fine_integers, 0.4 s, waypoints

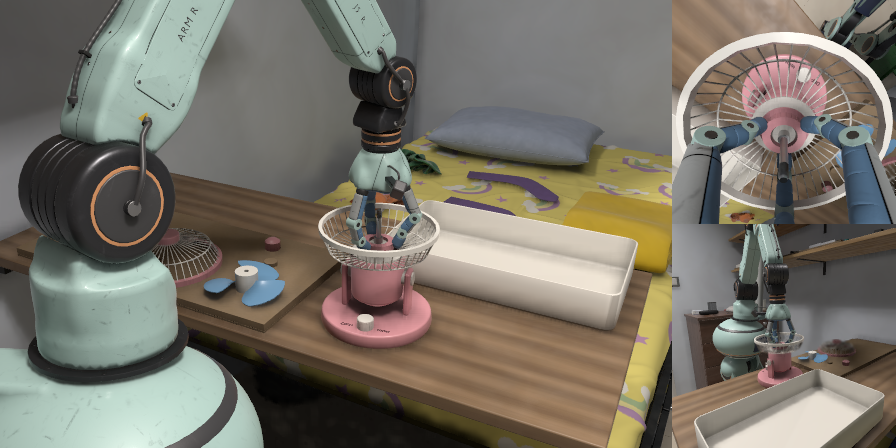R 346 -283 151, 1 0 -100, 20 98 0, 43, tips 0 -30 146, 26 14 147, -25 15 146. Base. Camera -675 -297 628, 91 7 -41, 8 -100 0
34564,-28344,15085,3193,31187,-56,4271,0,-2958,14630,2600,1416,14655,-2466,1501,14633,0,0,0

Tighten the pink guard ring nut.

34565,-28365,15149,15807,27062,41,2803,0,-1278,13991,286,233,13555,-337,227,13582,14,-17,0
